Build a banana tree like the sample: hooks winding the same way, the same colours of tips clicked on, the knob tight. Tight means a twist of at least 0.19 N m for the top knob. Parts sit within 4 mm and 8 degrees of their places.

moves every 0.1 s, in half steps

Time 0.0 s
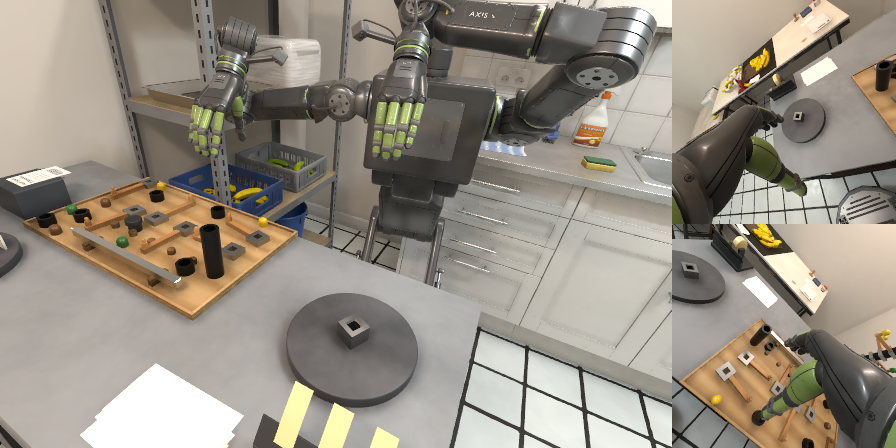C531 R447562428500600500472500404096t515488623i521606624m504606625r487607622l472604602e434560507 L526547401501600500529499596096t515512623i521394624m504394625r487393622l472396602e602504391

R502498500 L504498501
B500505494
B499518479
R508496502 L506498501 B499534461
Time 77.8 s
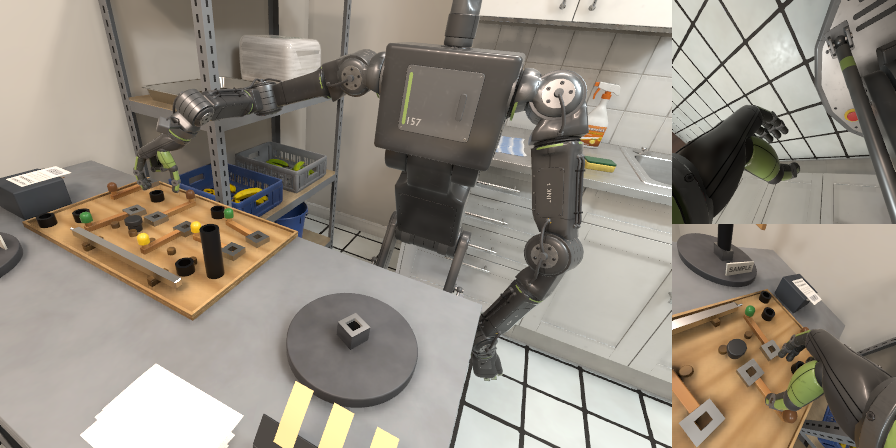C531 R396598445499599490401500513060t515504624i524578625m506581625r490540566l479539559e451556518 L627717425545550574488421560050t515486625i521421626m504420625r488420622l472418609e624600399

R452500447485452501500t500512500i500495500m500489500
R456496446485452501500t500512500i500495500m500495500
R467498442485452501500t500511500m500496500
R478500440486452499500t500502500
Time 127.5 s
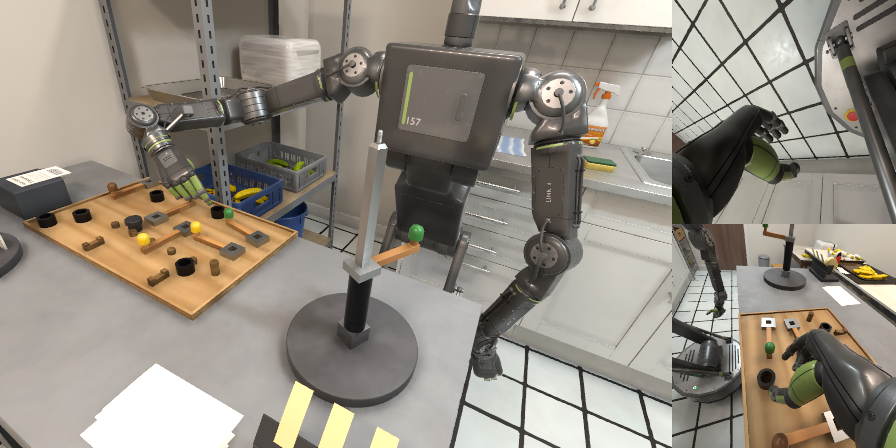C531 R425601443542588521548498412030t515516624i515578625m507544575r490540567l479539560e446558501 L627717425545550574488421560050t515486625i521421626m504420625r488420622l472418609e624600399

hold
R505506503
R509514506
R514526509
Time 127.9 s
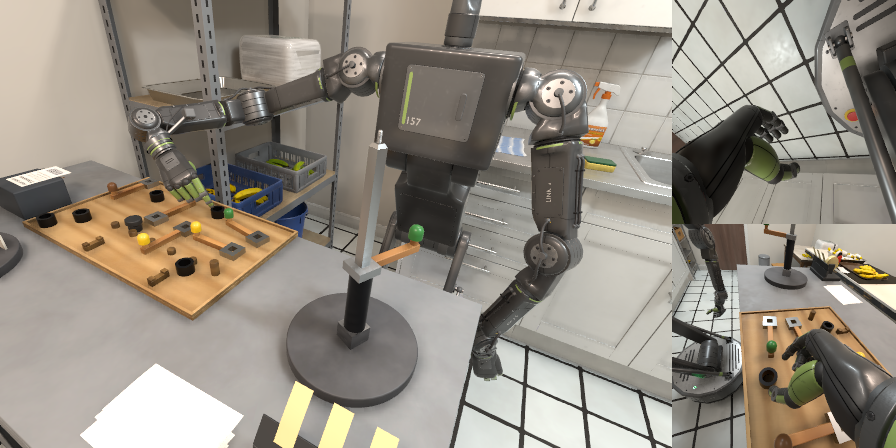C531 R426604444542588521548498412030t515516624i515578625m507544575r490540567l479539560e446559501 L627717425545550574488421560050t515486625i521421626m504420625r488420622l472418609e624600399

R520534512
R522538513
R518532512
R514522509
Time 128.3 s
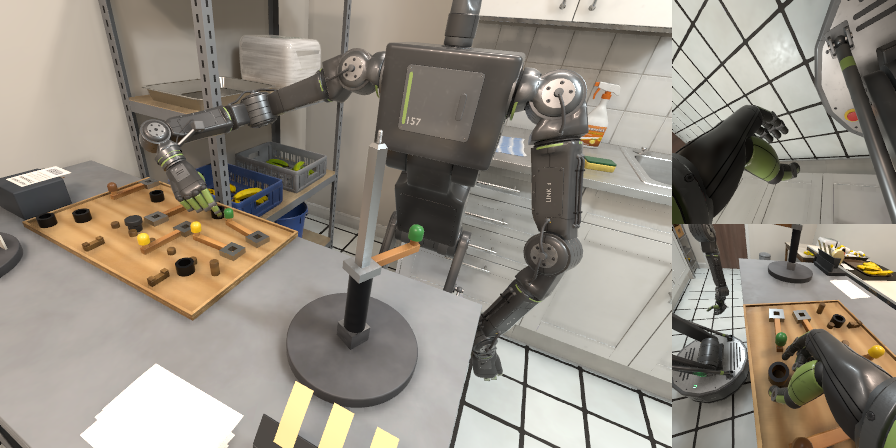C531 R429612446542588521547498412030t515516624i515578625m507544575r490540567l479539560e448561505 L627717425545550574488421560050t515486625i521421626m504420625r488420622l472418609e624600399

R511512504t500505500i500495500
R506506501
Rt500505500
Rt500504500i500496500
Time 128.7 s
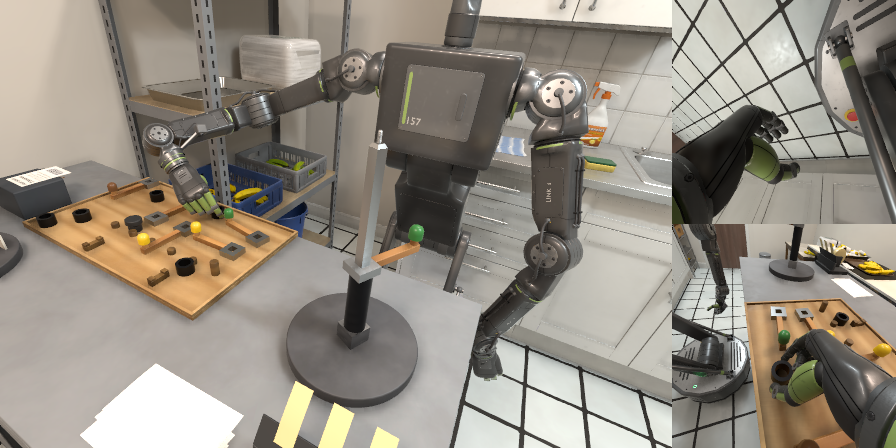C531 R430613446542588521547498412023t515520624i516573625m507544575r490540567l479539560e449562506 L627717425545550574488421560050t515486625i521421626m504420625r488420622l472418609e624600399

Rt500504500i500496500
hold
R502498500t500504500i500496500
Rt500499500
Rt500502499i500498499r500500499l500500499
Rt500508498i500493498m500500497r500500497l500500498
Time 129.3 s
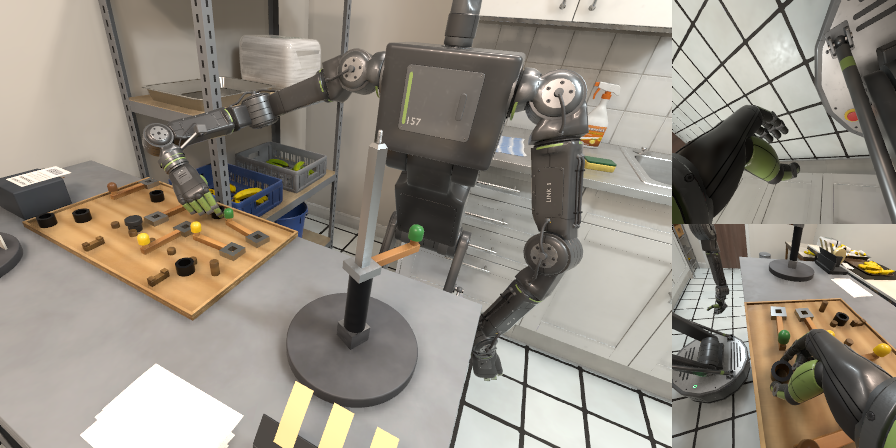C531 R430613446542588521547498412019t515523624i516569625m507544575r490540566l479539560e449562506 L627717425545550574488421560050t515486625i521421626m504420625r488420622l472418609e624600399

Rt501515497i501488497l500500497
Rm500500497r500500497l501500497
R502492500i502487497m500500497r500500497
R502482500t501513497m500500497r500500497l501501498
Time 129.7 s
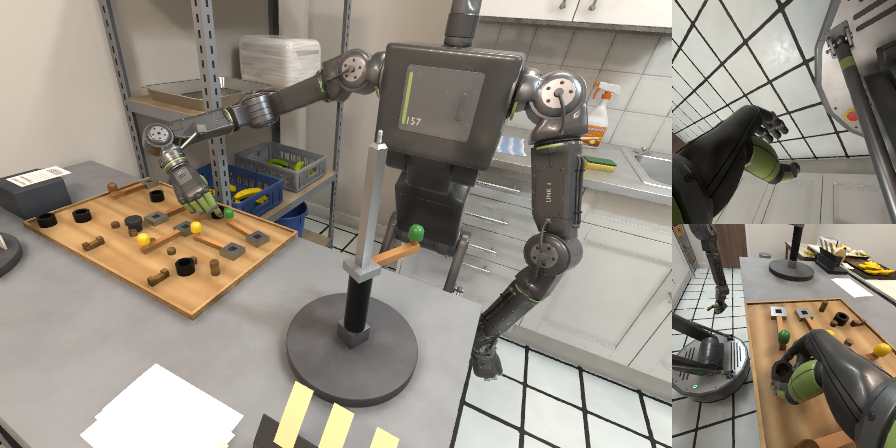C531 R430613446542588521547498412016t515525624i515569625m507544571r490540563l479539557e449562506 L627717425545550574488421560050t515486625i521421626m504420625r488420622l472418609e624600399

R505464497m500500497r500500497l500500498
R507448493m500500497r500500497l500500498
R516432483500502502500e491470514
R527424469498504500500m500500497r500501497l500501498e492472511
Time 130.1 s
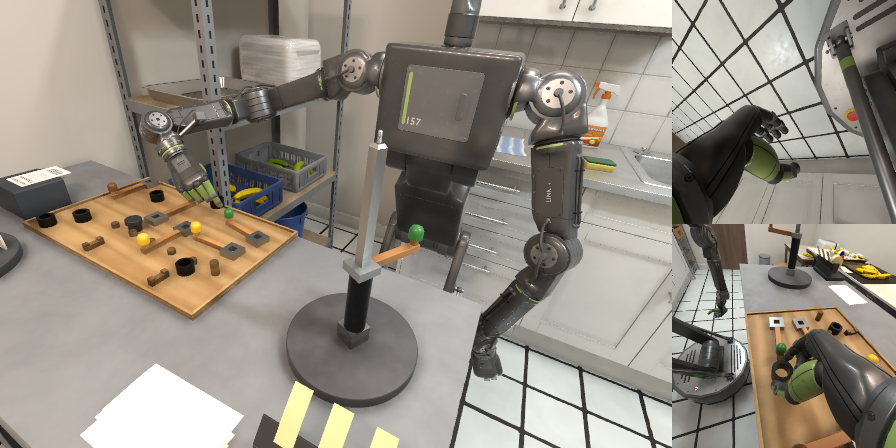C531 R431603445542588521547498412016t515525624i515569625m507544567r490540559l479540554e448557508 L627717425545549574488421560050t515486625i521421626m504420625r488420622l472418609e624600399

R539426451498504500500e492482498
R550432435500504500500m500500497l500501498
R558436426500506500500
R560438425500506500500m500501498r499501499l500501499
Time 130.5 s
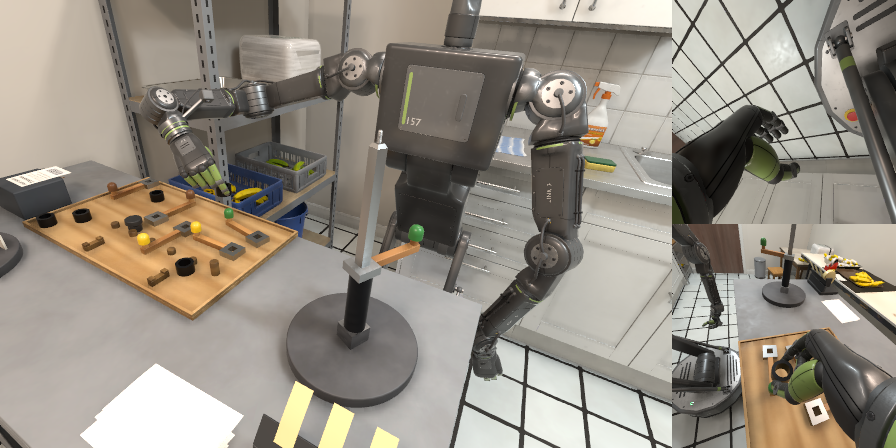C531 R440590434542588519545498411016t515525624i515568625m507544564r491541557l479541552e446555506 L627717425545550574488421560050t515486625i521421626m504420625r488420622l472418609e624600399

R560440425498506500500
R561440423498506498500
R561438423498506498500r500502499
R561438423500506500500
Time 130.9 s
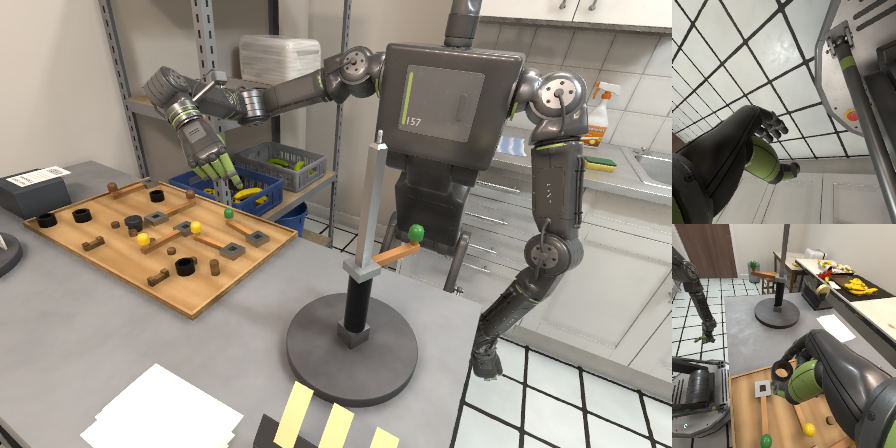C531 R453577417543588518541498409016t515525624i515568625m507545563r490542556l478542551e445558494 L627717425545550574488421560050t515486625i521421626m504420625r488420622l472418609e624600398

R563438423500508500500
R563438423498508500500
R562440425498506500500
R562440425498506500500
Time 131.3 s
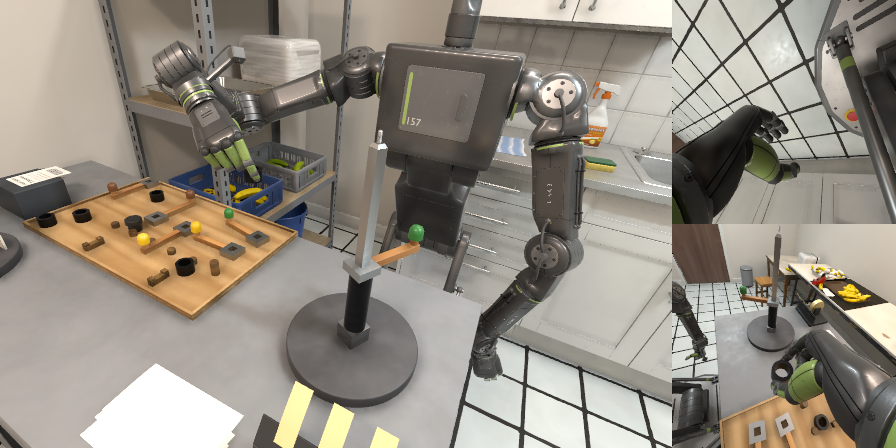C531 R467563398544588515536498407016t515525624i515568625m507545563r490543556l478542551e444558476 L627717425545549574488421560050t515486625i521421626m504420625r488420622l472418609e624600398

R562438425498506500500
R563438423500506500500
R560438425500506500500
R560438425498506500500
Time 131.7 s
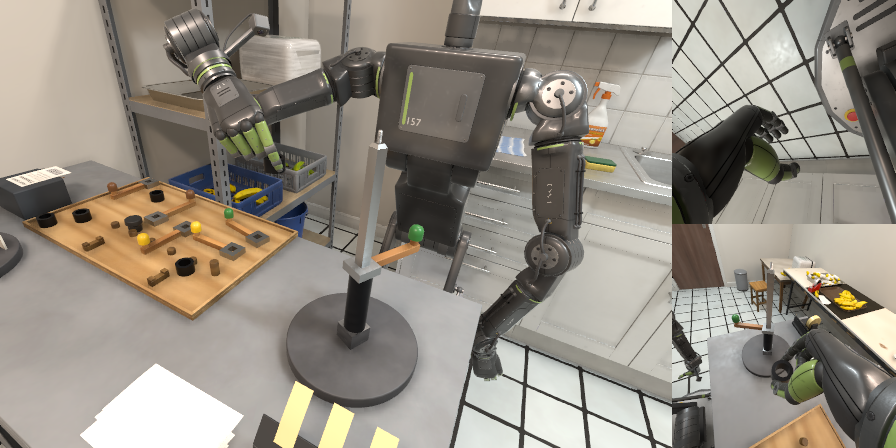C531 R480550381545588514532499405016t515525624i515568625m507545563r490543556l478542551e447554457 L627717425545549574488421560050t515486625i521421626m504420625r488420622l472418609e624600398

R562440425498506500500
R562440427500506500500
R560440427500506500500
R560440425498506500500
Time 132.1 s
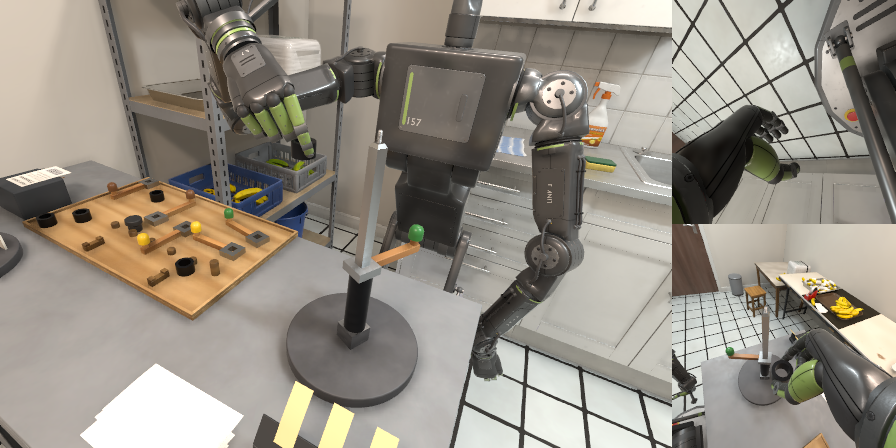C531 R493537364545588512528499404016t515525624i515568625m507545563r490543556l478542551e455544438 L627718425545549574488421560050t515486625i521421626m504420625r488420622l472418609e624600398

R560438425498506500500
R560440427498506500500
R554446436498506500500
R546454446
